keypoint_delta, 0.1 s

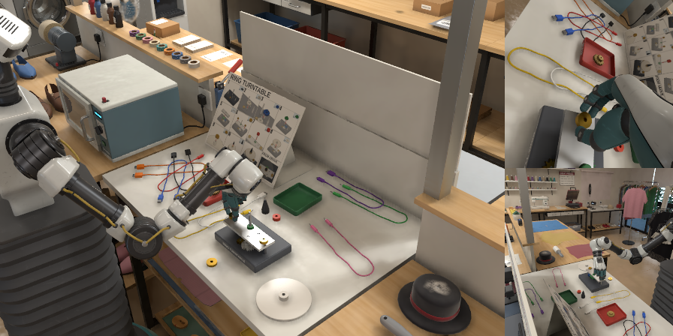R -104 1006 1281, 0 100 0, -36 0 93, 21, tips 16 28 125, 24 64 125, 6 63 126, -10 41 66, -21 39 59. Camera 1955, -2 55 83, 100 5 0

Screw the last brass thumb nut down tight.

R500500501497499503499499494t499501500i500495500m500497500r500500500l500500500
